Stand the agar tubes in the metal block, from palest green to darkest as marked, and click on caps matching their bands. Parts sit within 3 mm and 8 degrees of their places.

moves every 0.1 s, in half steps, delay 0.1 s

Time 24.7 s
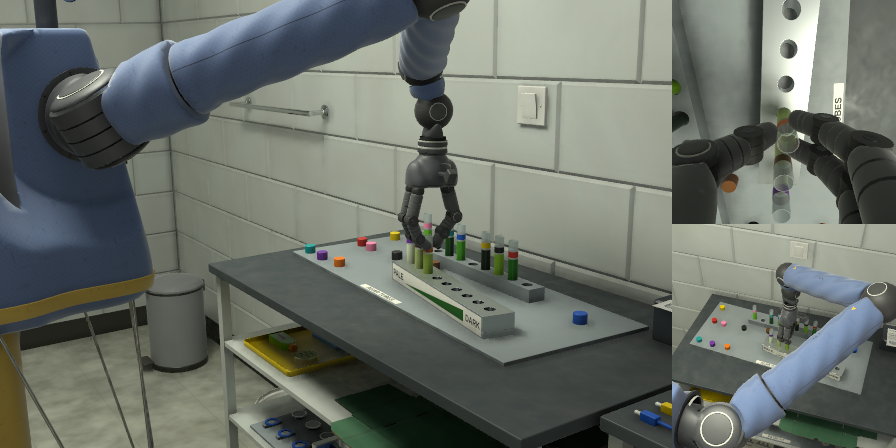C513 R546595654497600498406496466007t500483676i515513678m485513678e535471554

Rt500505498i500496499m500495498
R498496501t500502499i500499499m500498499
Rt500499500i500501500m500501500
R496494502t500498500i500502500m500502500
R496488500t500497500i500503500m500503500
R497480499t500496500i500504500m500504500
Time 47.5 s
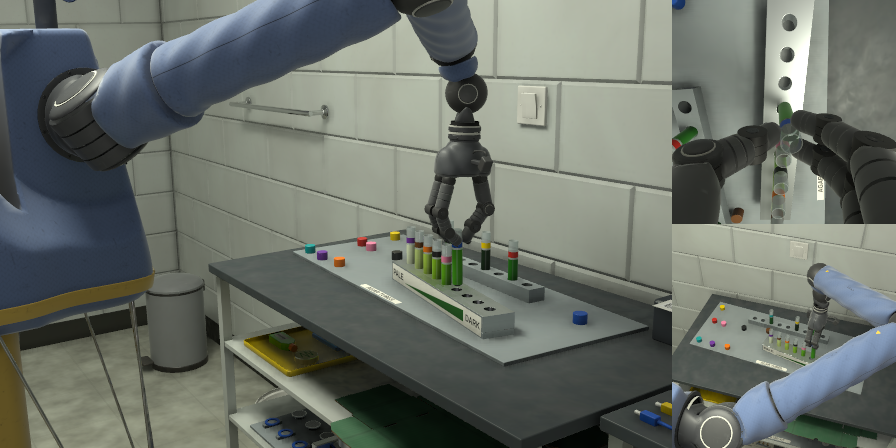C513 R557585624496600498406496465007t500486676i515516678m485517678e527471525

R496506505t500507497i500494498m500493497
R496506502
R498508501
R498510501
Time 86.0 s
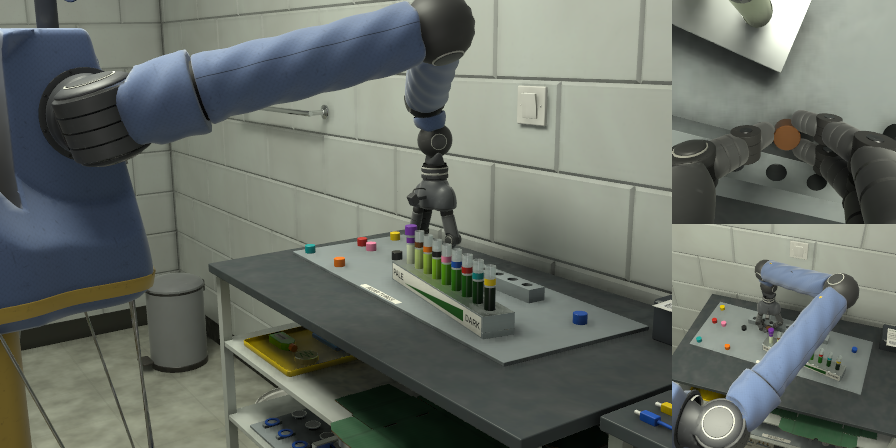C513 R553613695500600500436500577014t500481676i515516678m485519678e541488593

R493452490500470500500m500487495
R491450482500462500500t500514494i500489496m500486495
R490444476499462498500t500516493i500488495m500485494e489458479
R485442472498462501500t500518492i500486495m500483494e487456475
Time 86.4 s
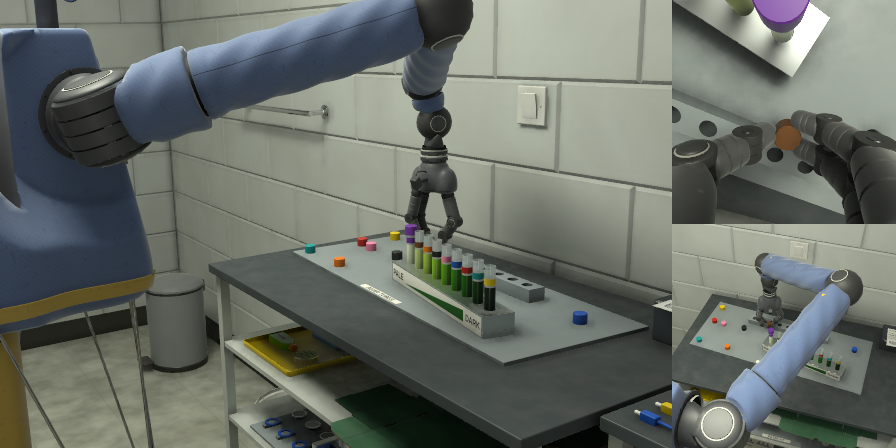C513 R553603692500600501423500564013t500482676i515516677m485519678e540481589

R485440472498462501500t500519491i500486494m500482493
R486440469500462500500
R486442469500462500500
R486446464498462501500
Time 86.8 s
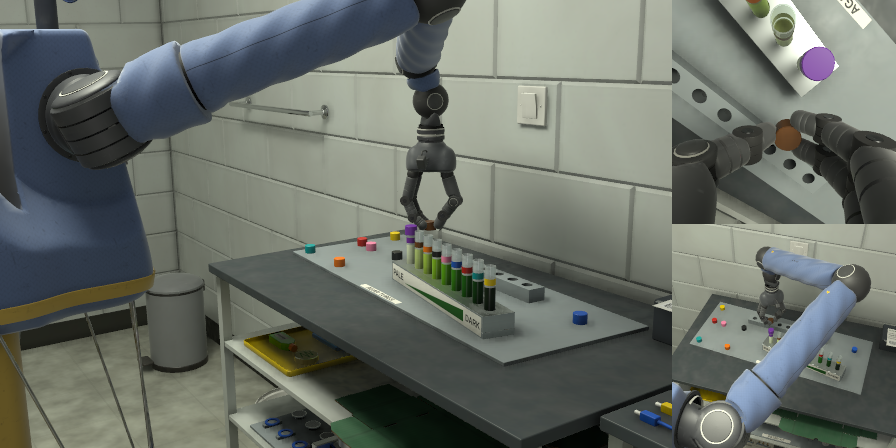C513 R550590686501600501408500539012t500482676i515515677m485519678e537471581

R484450461498462501500
R482458455498464501500e487470457
R478470448498464501500e488476454
R478486448498462501500e493488452
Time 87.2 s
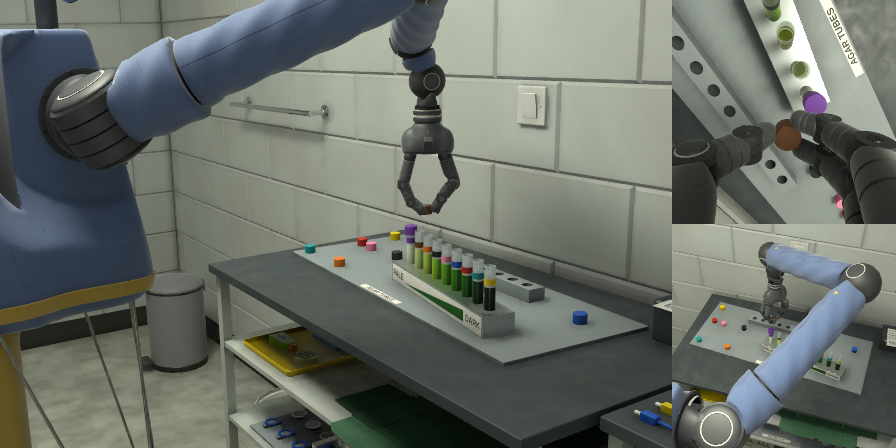C513 R547580677500600501401500511012t500482676i515515677m485519678e534464572

R480500452498462501500e497498459
R484508463498462501500e499502467
R487510471500464500500e498504474
R490508480500472500500
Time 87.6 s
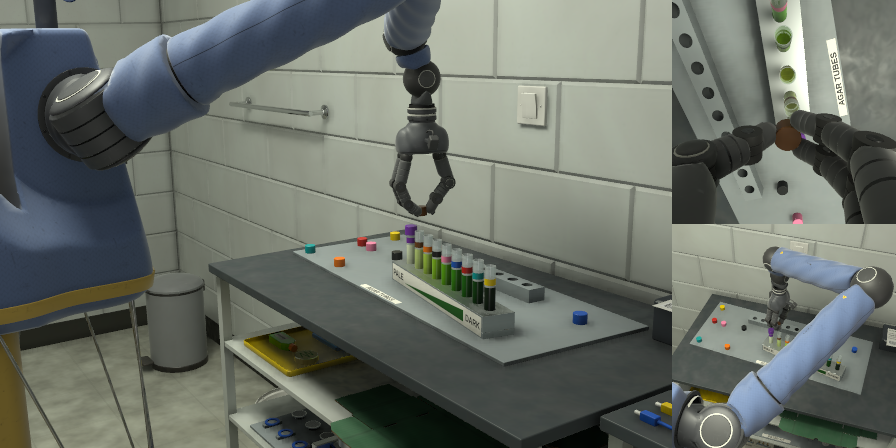C513 R543580666500600500402500482012t500482676i515515677m485519678e532462562

R492504488500478500500
Rt500516493i500488496m500484494
Rt500512495i500491497m500487495
R498498501498500501500
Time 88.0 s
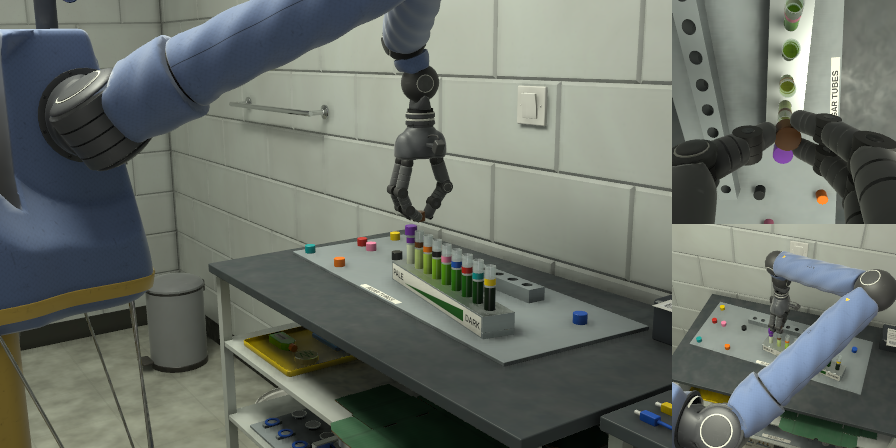C513 R542581663500600501406501466013t500482676i515515677m485519678e532462559

Rt500513495
hold
R496498500
R496508502
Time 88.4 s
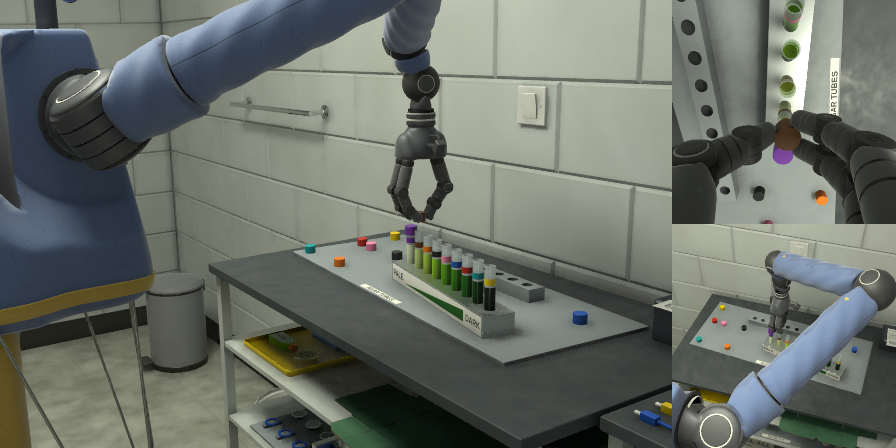C513 R543581663500600500406500466013t500482676i515515677m485519678e532462560

R499518503
R499520503
R498518501
R496516500
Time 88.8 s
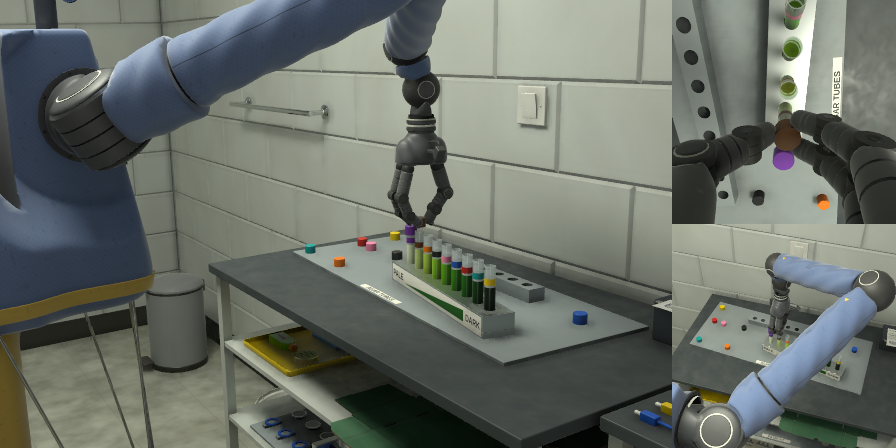C513 R543585664500600500406500466013t500482676i515515677m485519678e533464561

R496514500
R497508499
hold
hold
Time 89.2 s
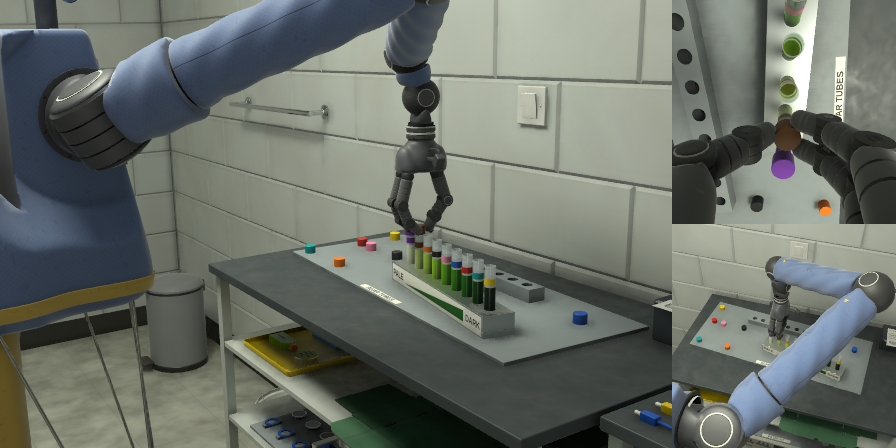C513 R543588663500600500406500466013t500482676i515515677m485519678e534466561

hold
R496510502
R498522501
R498524501
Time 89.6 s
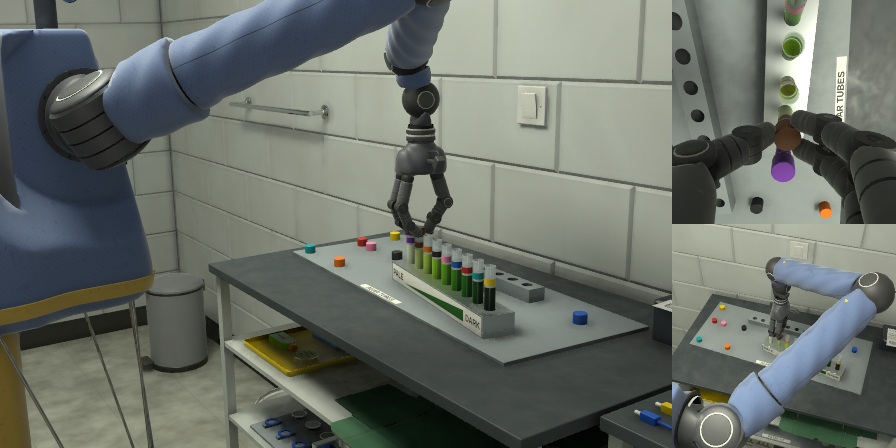C513 R542590663500600500406500466013t500482676i515515677m485519678e534466561

R498518501e505510502
R497518499t500515494i500490497m500486496
Rt500517493i500489496m500484495
Rt500519492i500489496m500481493
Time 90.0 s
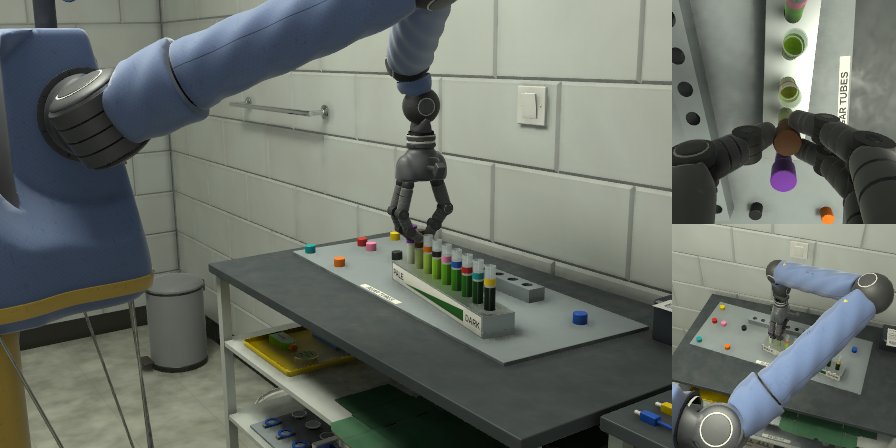C513 R543593663500600500406500466012t500482676i515513676m485520678e535468562

Ri500491497
R496502500t500515494i500493497m500485495
R496500500t500505498i500498499m500495498
R497496499t500499500i500501500m500501500
R498492501t500498500i500502500m500502500
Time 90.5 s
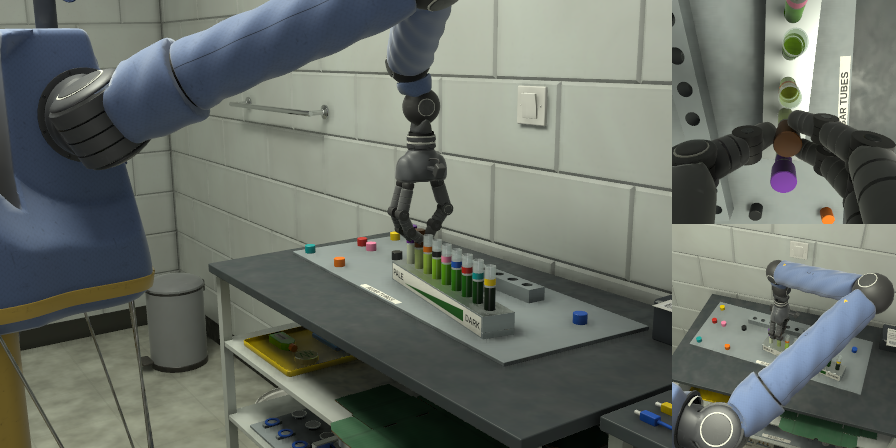C513 R543593663500600500406500466012t500482676i515513677m485520678e535468562

R496490502t500497500i500503500m500503500
R496488502t500496500i500504500m500504500
R496486500t500487500i500517501m500512500
R496472500t500489500i500515501m500509500
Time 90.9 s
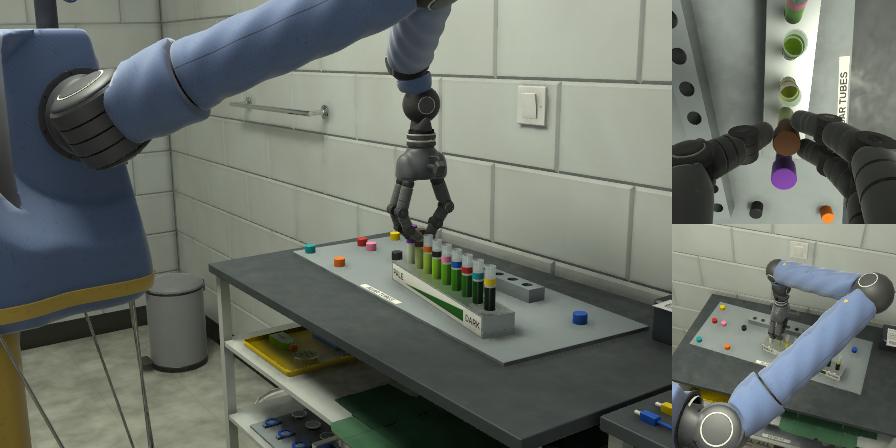C513 R543592664500600500406500466020t500478676i515516677m485524678e535467562

R493458504m500505500
R476454523500498500500
R454460546500496500500e491474540
R435480567499494498500e495480565
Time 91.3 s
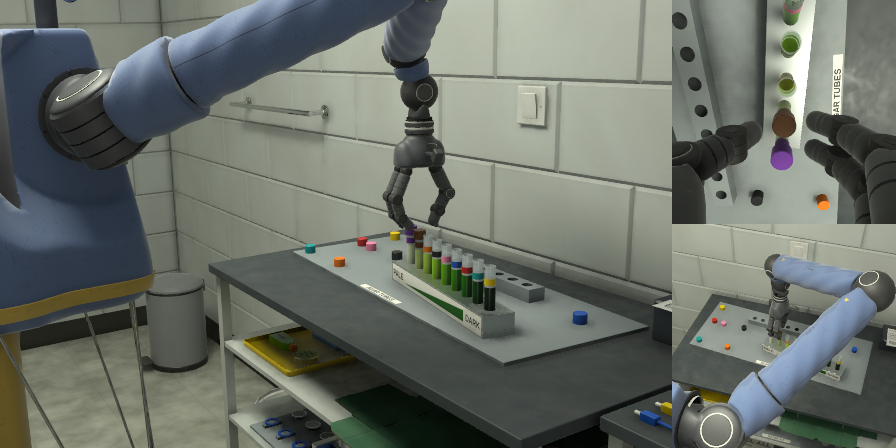C513 R541585665500600500406500465042t500467676i515531678m485532678e533464562

R427502576499494498500e501494576
R427524576500494500500e505510580
R427538573501494502500e506520582
R428546570501494502500e507528584
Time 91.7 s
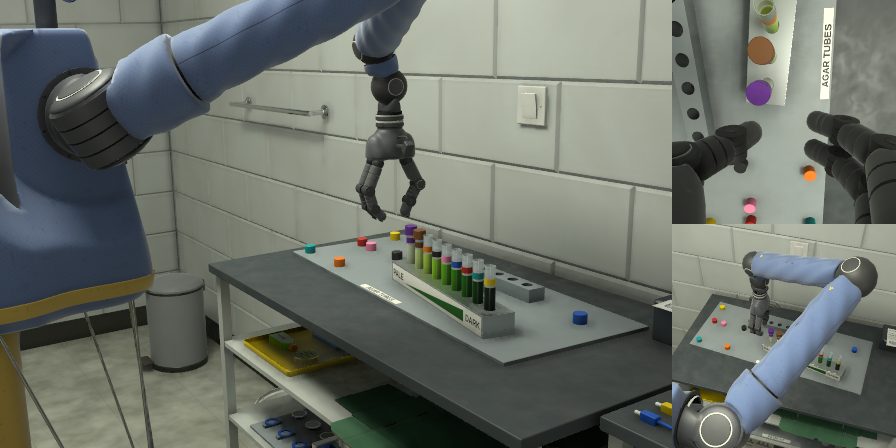C513 R526585681501600500408501461042t500467676i515531678m485532678e532461579

R430550570e506532587
R432550569502496499500e502534587
R432552569502494499500e499538586
R437550561502494499500e498540580
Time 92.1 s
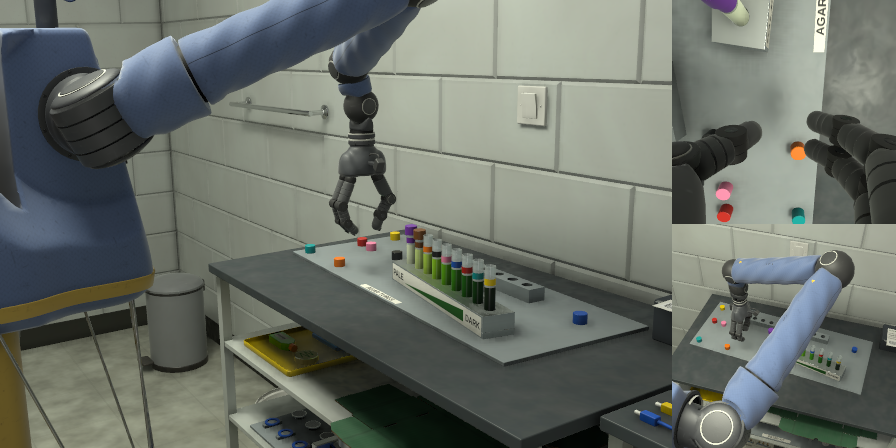C513 R511596696500600499409500458042t500467676i515531678m485532678e533466599

R447548554503494501500e495536570
R463540537e498530548
R480528517500498500500e502524526
R492512506502498499500
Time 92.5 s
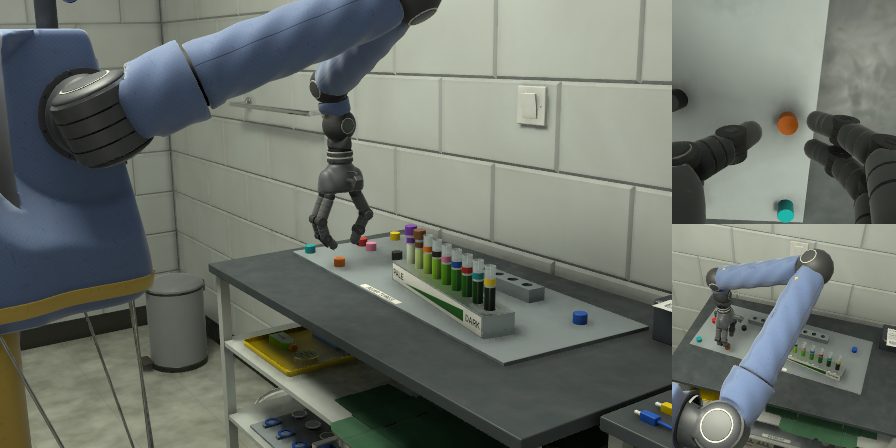C513 R500607707500600500411500455042t500467676i515531678m485532678e531473615

R496502502
hold
hold
R498510501t500503501i500497501m500496500
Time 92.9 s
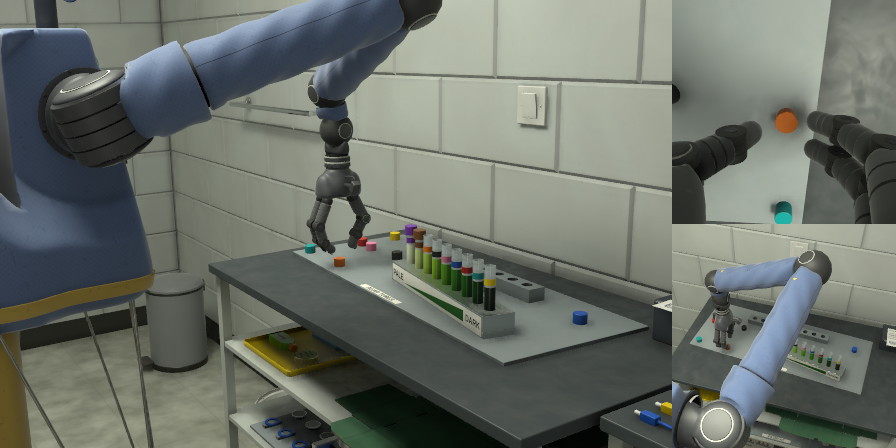C513 R499609708500600500411501454042t500467676i515531678m485532678e531474616

R498524501t500504501i500496501m500495500
R498530501t500504500i500495500m500495500
R498528501t500505500i500494500m500495500
R498520501t500506500i500494500m500495500
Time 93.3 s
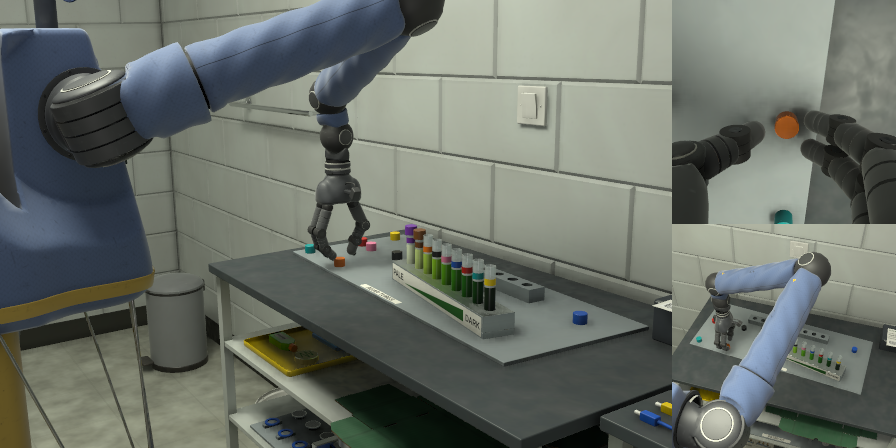C513 R499613708500600500411500454035t500470677i515528679m485527678e532477617

R497512499i500494500m500495500
Rt500505500i500494500m500495500
R497500499t500505500i500494500m500495500
R498500501t500505500i500494500m500495500
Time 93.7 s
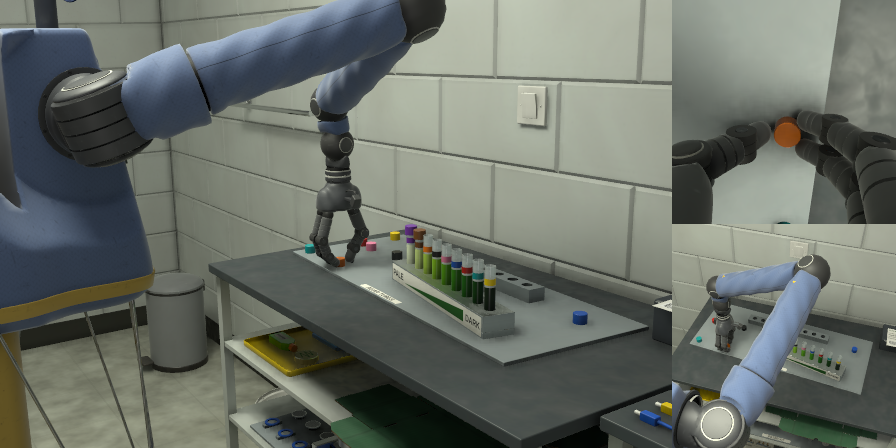C513 R499617708500600500411500454022t500477677i515521678m485522678e533480618

Rt500502500i500494500m500495500
Rt500504498i500496498m500497499
Rt500512495i500490496m500491497
R498490501t500520491i500485493m500486494
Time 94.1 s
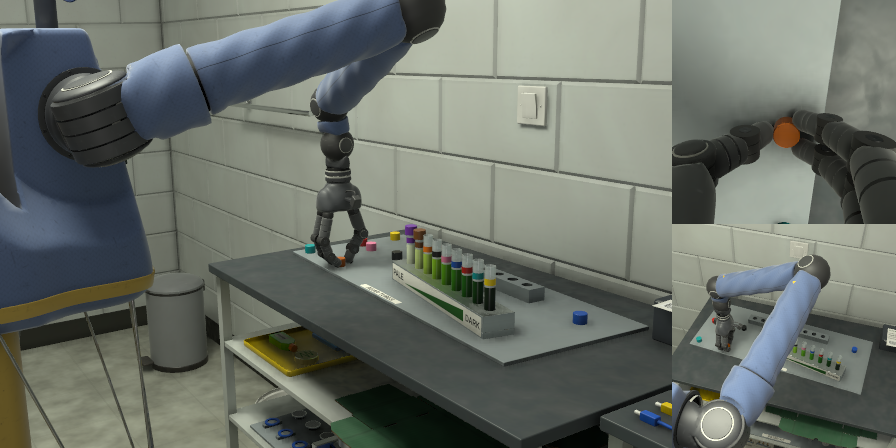C513 R499617708500600500411500454017t500479677i515517679m485519679e533480618

R496478500t500521490i500484493m500485493
R496464500t500521491i500483493m500485494
R499452498e494470488
R514442484500502500500e495462469
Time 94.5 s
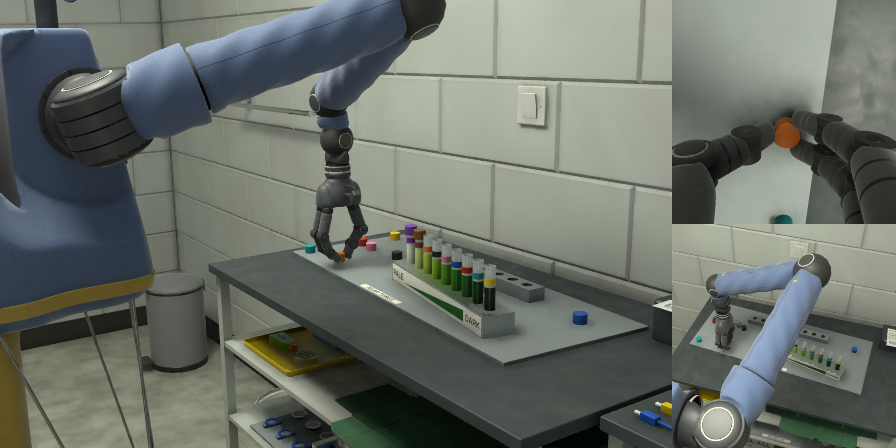C513 R499613708500600500411501454013t500481676i515517678m485517677e533478617

R529440465498504501500t500520492
R542442445498504501500
R554442434500504500500
R557444431500504500500e506472407
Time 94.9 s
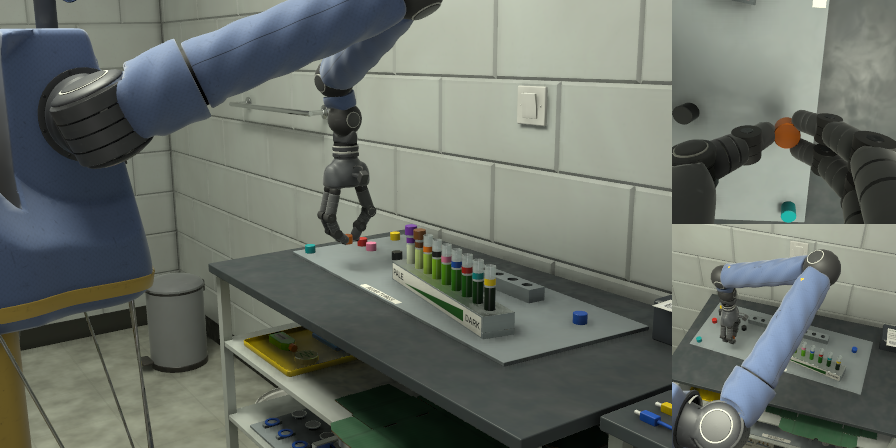C513 R506601701500600500410500456013t500481676i515517678m485517677e533469605

R557446428498506501500e501472410
R557444431e498476413
R557446432497504499500e498480413
R560448429499506498500e495482415
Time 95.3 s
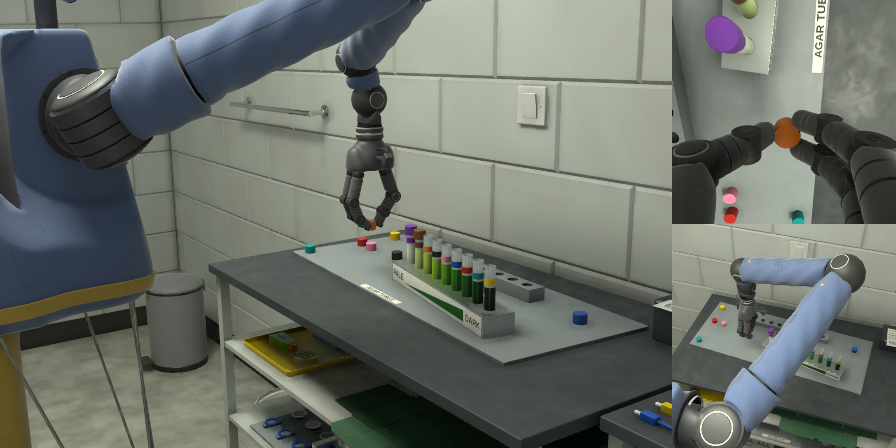C513 R519589685500600501409500459013t500481676i515517678m485517677e533463584

R561452426e493486416
R563462425498504501500e493494416
R563478425498506501500e495504424
R560494429e498512434
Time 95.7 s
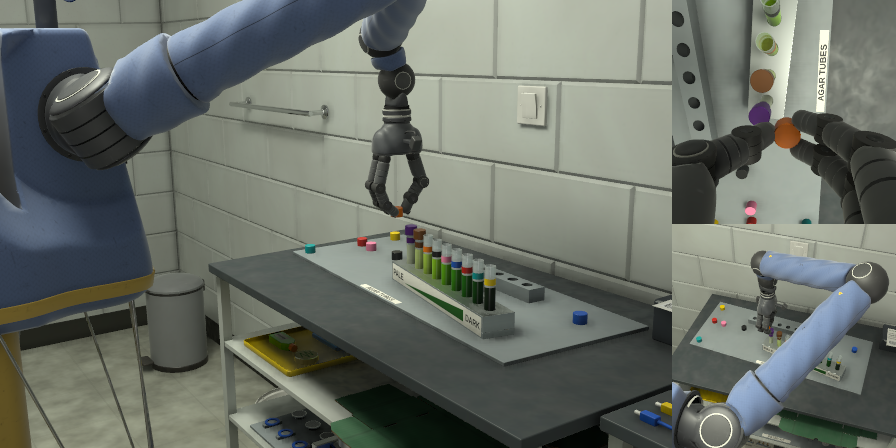C513 R533579669500600501408500462013t500481676i515517678m485517677e532459564

R550504436499504498500e500516444
R535510455499504498500
R520510474
R508506489
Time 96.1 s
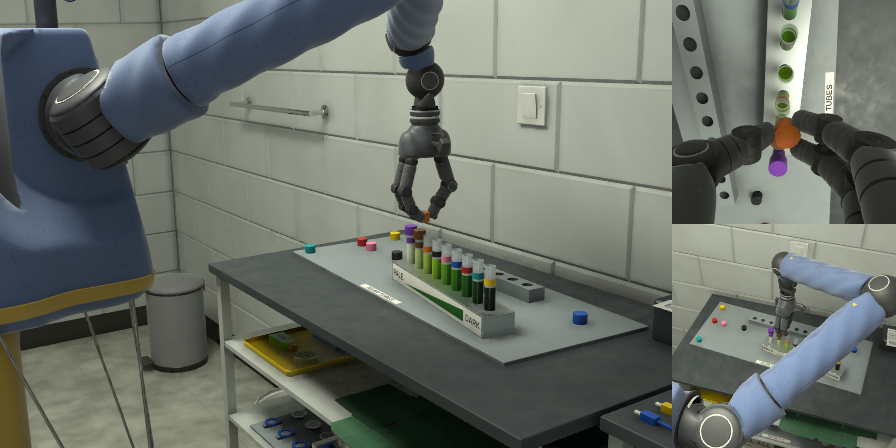C513 R544580656500600501406500465013t500481676i515517678m485517677e531462551

hold
hold
R498508501
R498520501
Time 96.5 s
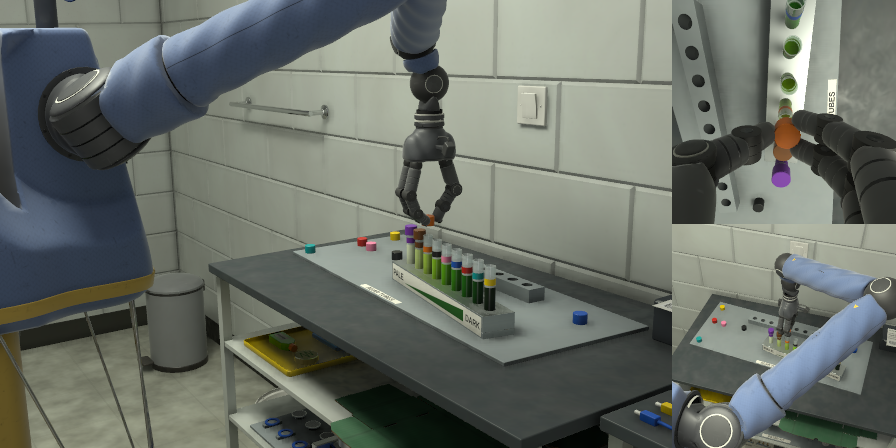C513 R546581654500600501406500465013t500481676i515517678m485517677e531463550

R498524501
R496520502
R496516500
R496514500
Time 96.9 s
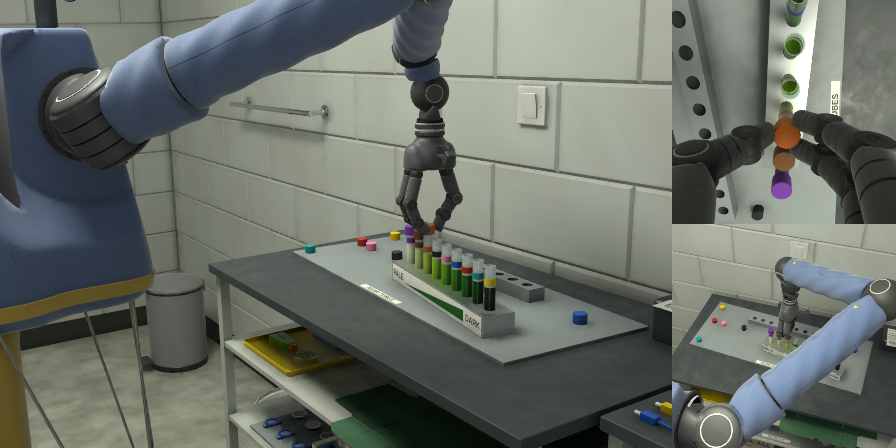C513 R546586654500600500406500465013t500481676i515517678m485517677e533466551

hold
R498500501
hold
hold
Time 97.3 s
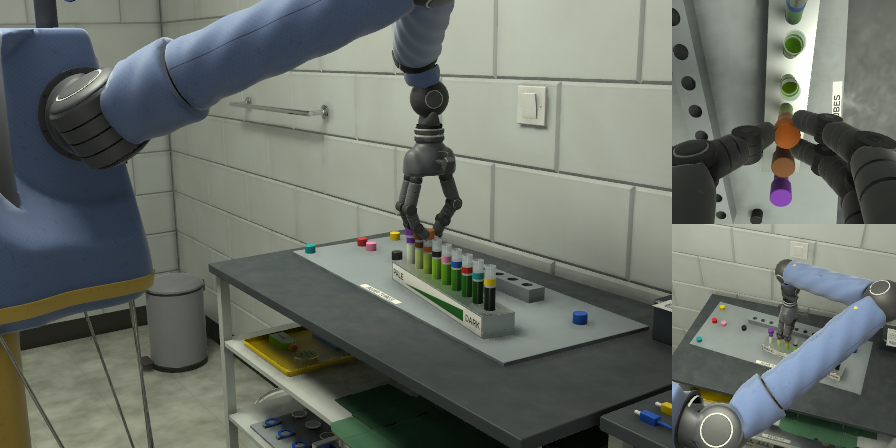C513 R546588654500600500406500465013t500481676i515517678m485517677e533467551

R498510501
R498524501e505512506
R497524499
R496520500
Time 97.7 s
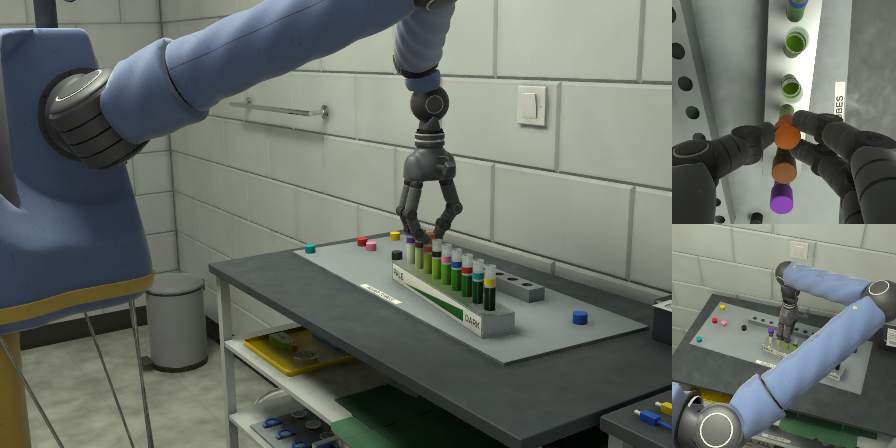C513 R546591654500600501406500465013t500481676i515517678m485517677e534468552

hold
R497518499
hold
hold
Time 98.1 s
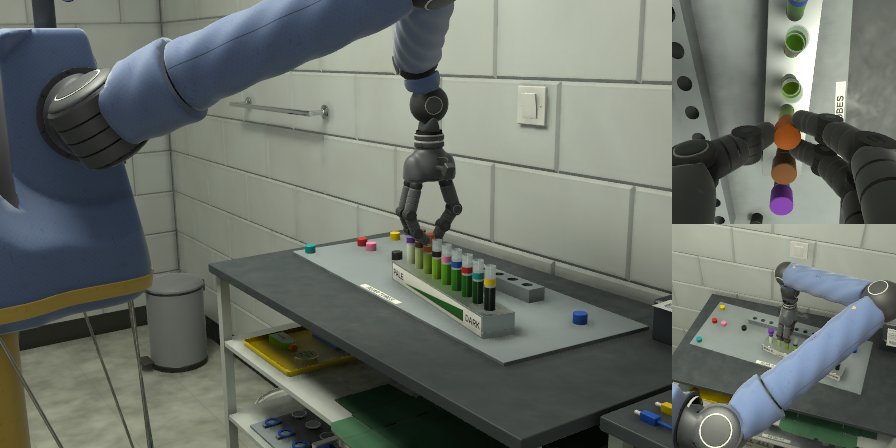C513 R546591654500600501406501465013t500481676i515517677m485516677e534468552

R496514497t500515494i500488496m500489496
R496508497t500505498i500496499m500496499
R496506497t500499500i500501500m500501500
R496502500t500498500i500502500m500502500
R496498500t500497500i500503500m500503500
R496488500t500497500i500503500m500504500
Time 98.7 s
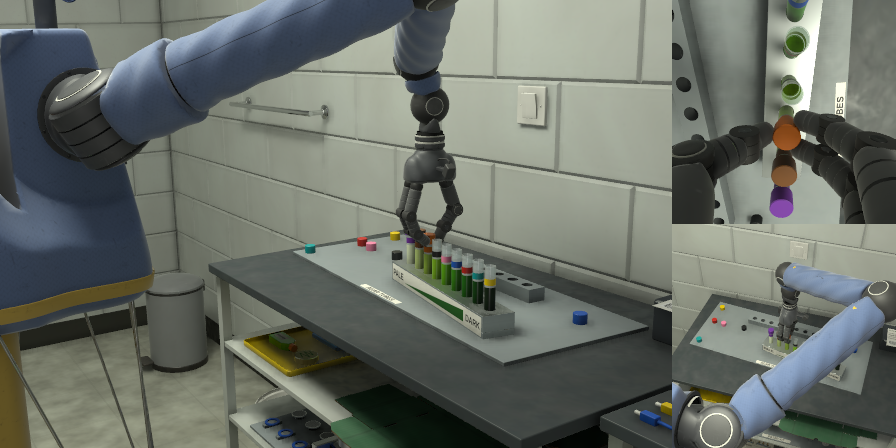C513 R546592654500600500406500465017t500479676i515519678m485518677e534468552

R496470500t500488500i500512500m500513500
R496456505t500490500
R490456530500492500500m500509501
R486464561498484501500e498474557
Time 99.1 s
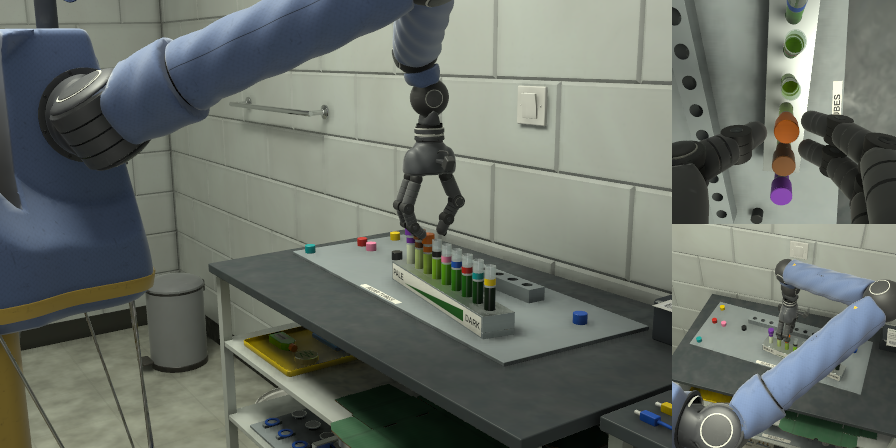C513 R546587654500600501406500465036t500470676i515528678m485528677e533466551

R483476585497480499500e500476588
R479486599499480498500e502486596
R478496601500480500500e502494596
R480504600502480499500e502502596
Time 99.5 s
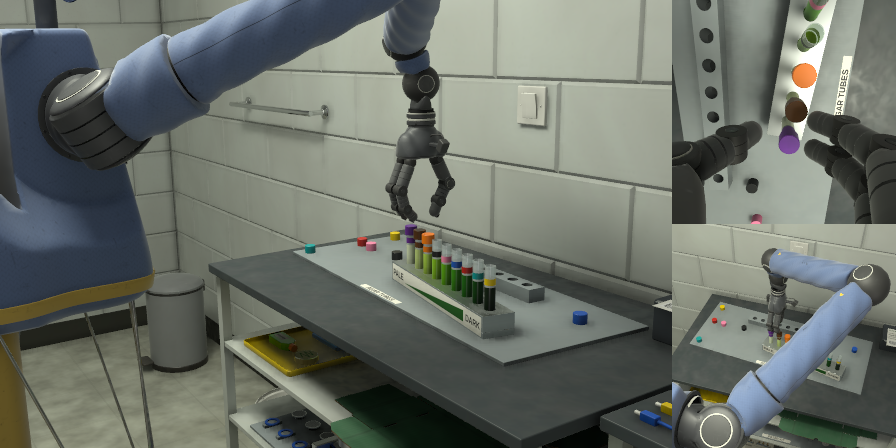C513 R543582671500600500412500453042t500467676i515531678m485532678e532461568

R479520599502480499500e502512596
R479532596502478499500
R479546591502478499500
R481554586502480499500
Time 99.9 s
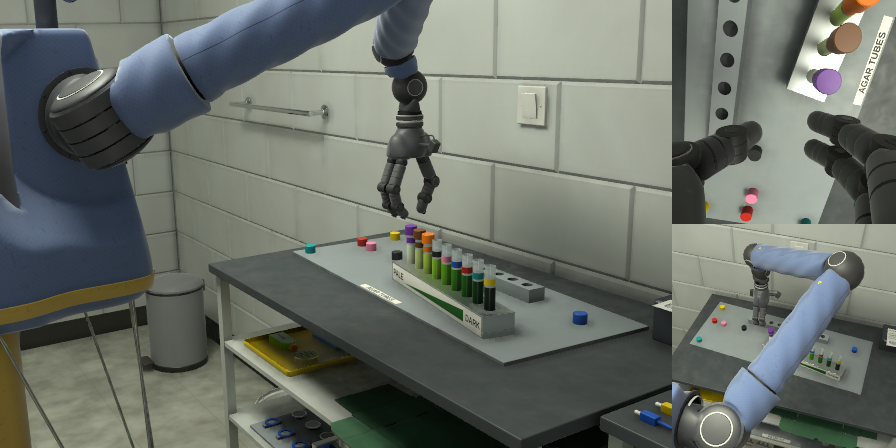C513 R539586693500600500421500439042t500467676i515532678m485532678e532462590

R482558583502480499500
R483558581502480499500e494538589
R484556574502480499500e492536581
R485550559502480499500e493536566
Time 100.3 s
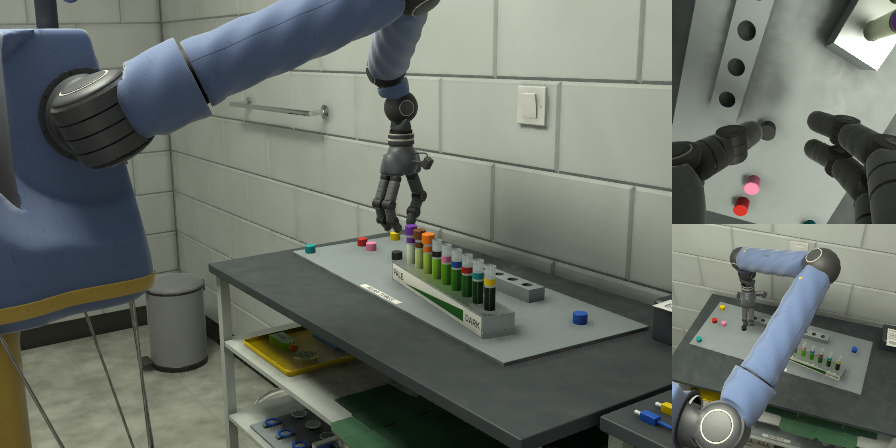C513 R535599712500600499431499428042t500467676i515532678m485532678e531469611

R491538539502484499500
R494528519502490499500
R498512505502494499500
R498502501
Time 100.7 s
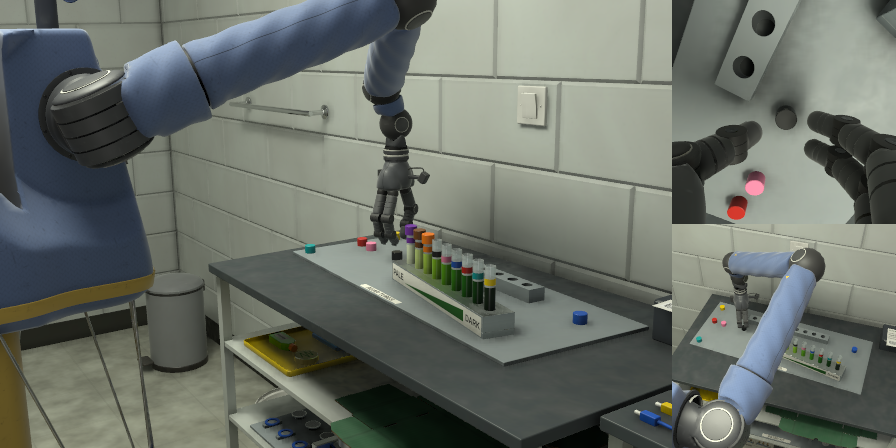C513 R533608721500600499440499420042t500467676i515532678m485532678e530474621

hold
R496498502
R496500502t500503500i500497500m500496500
R499512498t500504500i500496500m500495500
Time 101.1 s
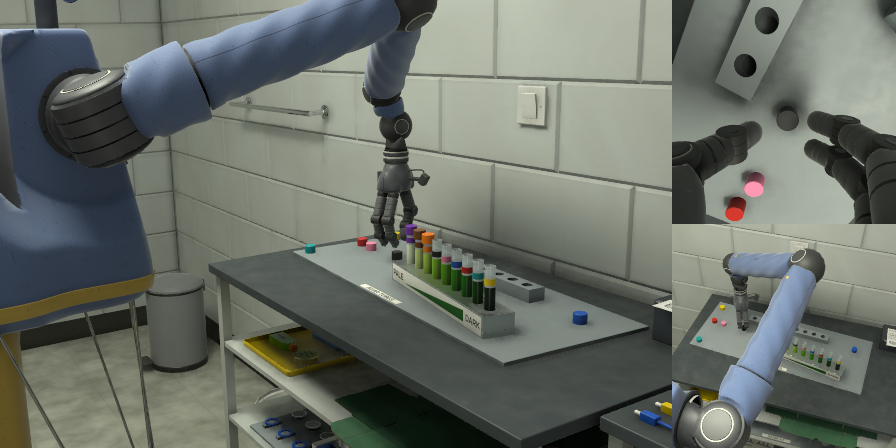C513 R533609721500600500441500419042t500467676i515532678m485532678e530475622

R500524496m500495500
R501528497t500504500i500496500m500495500
R499528498t500504500i500496500m500495500
R497520499i500496500m500495500
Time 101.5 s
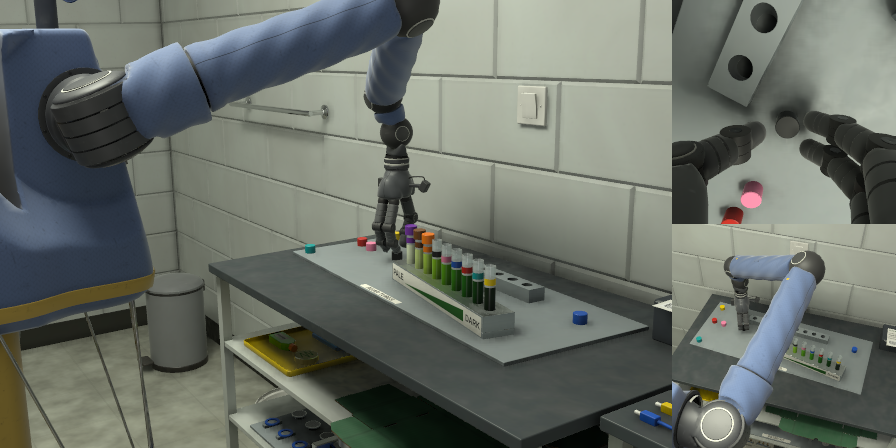C513 R534613721500600500441500419033t500472676i515528678m485526678e531478622

R497512499t500504501i500496501m500495500
R498504501t500504501i500496501m500495500
Rt500504500i500496500m500495500
R496500500t500505500i500494500m500495500
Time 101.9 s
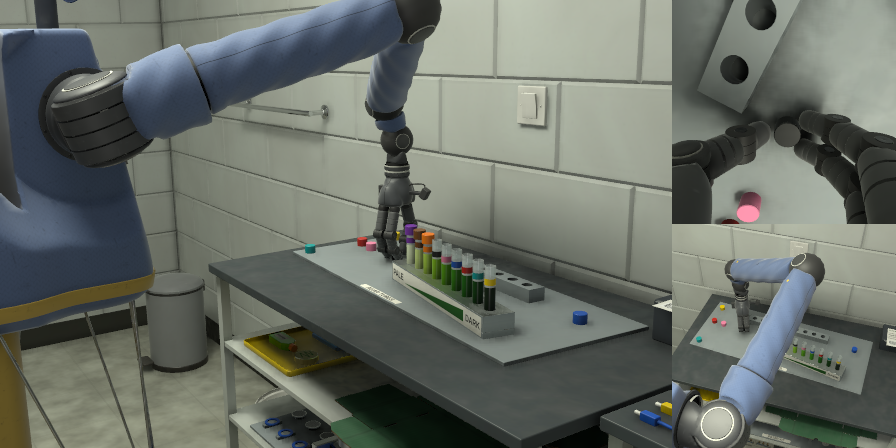C513 R534617721500600500441500419023t500476677i515523678m485520678e531480623

Rt500505500i500494500m500495500
R498498501t500501500i500498500m500495500
R498496501t500505498i500496498m500497499
R498490501t500513495i500490496m500491496
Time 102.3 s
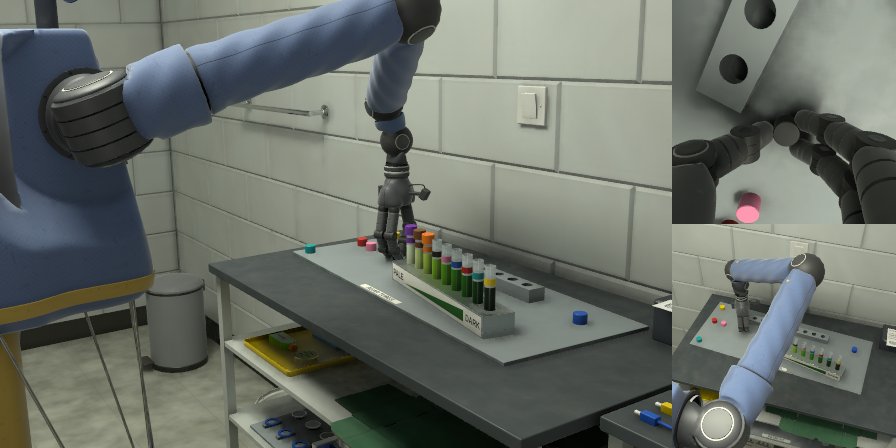C513 R534617721500600500441500419017t500479677i515520679m485516679e531480623

R497480499t500519491i500486494m500487494
R497462499t500518492
R496450497i500484494e494472492
R502442481m500488495e495464478
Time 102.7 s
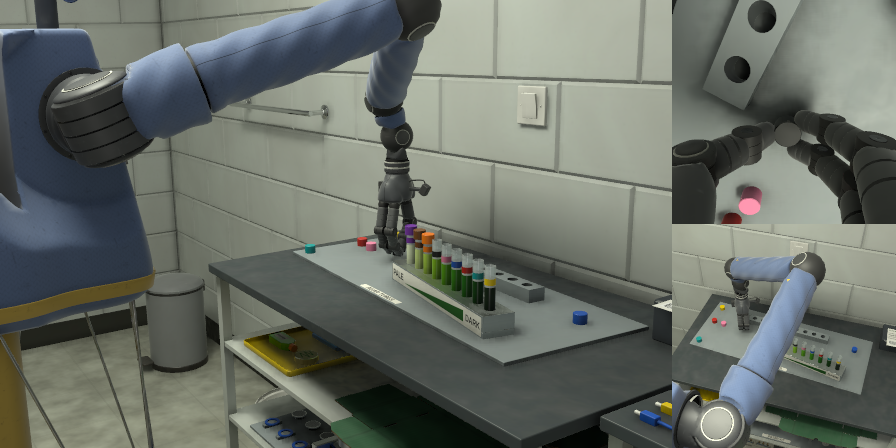C513 R534613720500600500441500419013t500482676i515519678m485514677e531478621

R505438461e500462457
R511436438e506464436
R514436426t500517493i500483494m500487495e506462423
R514436418t500519492i500481493m500486494e505462417
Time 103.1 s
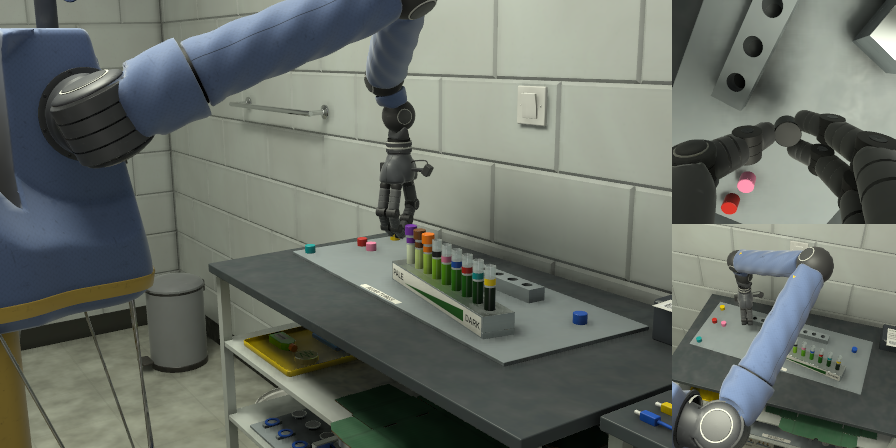C513 R535601712500600500441500419012t500482676i515519678m485514677e531469612

R513438419500502500500e502466416
R513438419498508501500e500470417
R513442417498516501500e499476415
R516450413498522501500e500484412
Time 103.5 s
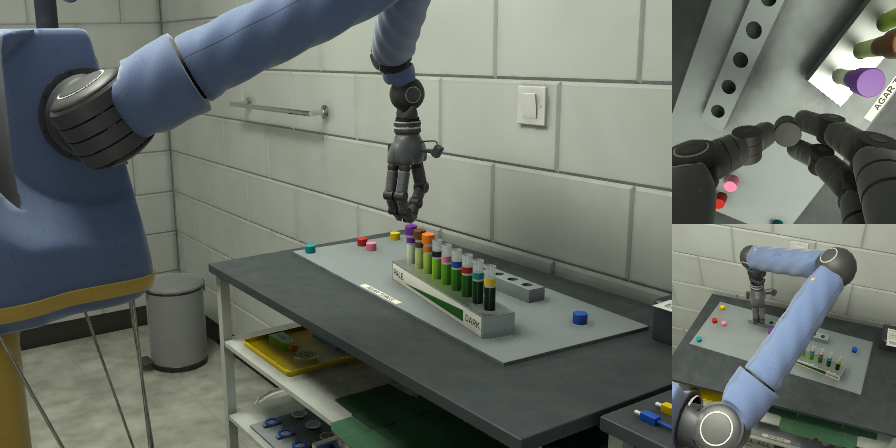C513 R539587694500600501439501421012t500482676i515519678m485514677e531460592

R518460408498528501500e499492411
R518476403498530501500e500500408
R517486401498530501500e500508408
R518494399498530501500e500514408
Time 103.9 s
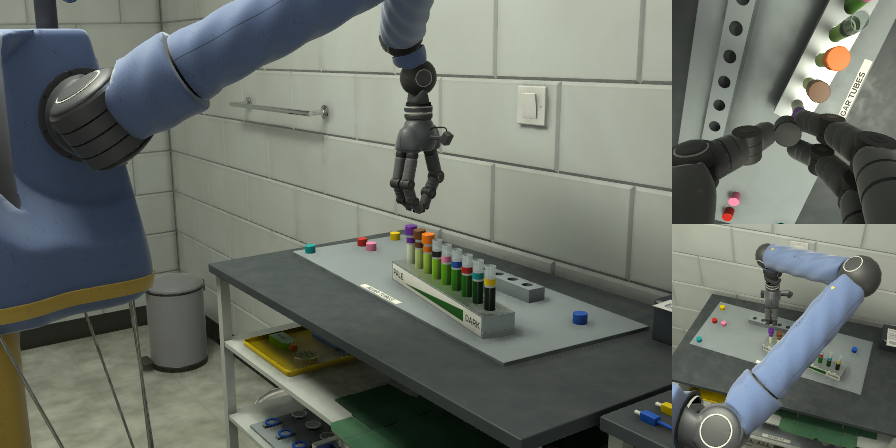C513 R543579674500600501425501434012t500482676i515519678m485514677e530457570

R518498403498530501500e498518409
R515504411498530501500e497522419
R512508422497530499500e497524432
R508510446497524499500e499518454
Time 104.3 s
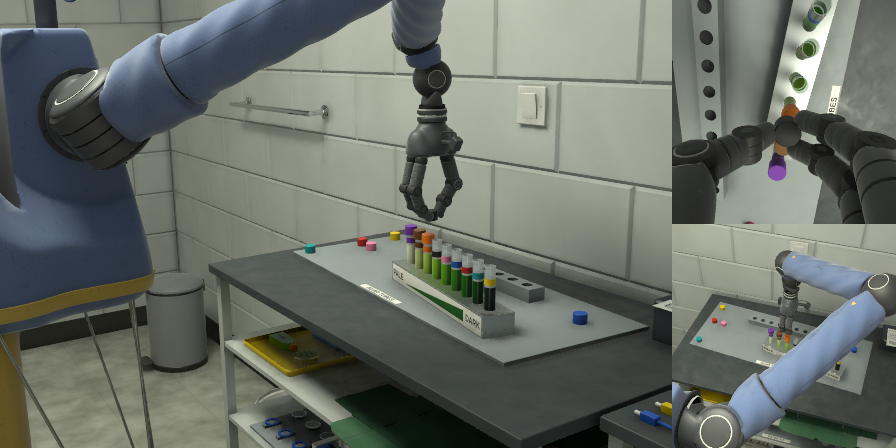C513 R548579653500600501412500453012t500482676i515519678m485514677e530460549

R504510469497516499500
R500506487498508501500
hold
hold
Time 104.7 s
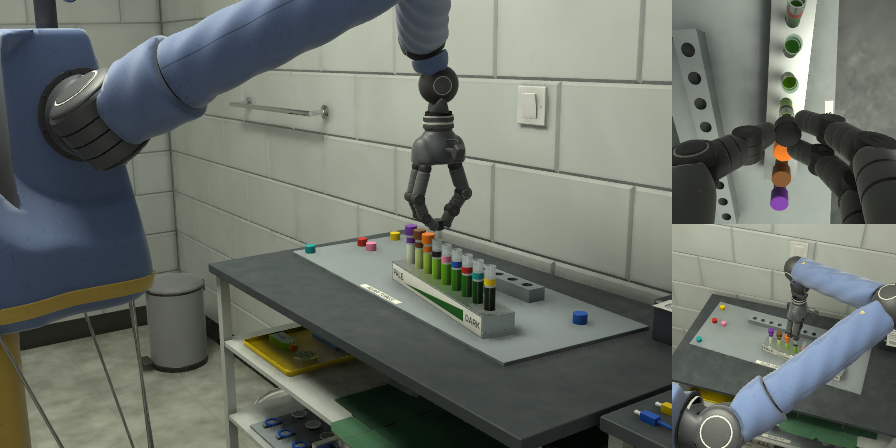C513 R550582645500600500406500465012t500482676i515519678m485514677e529463542

R497496499499500498500
hold
hold
R495508503
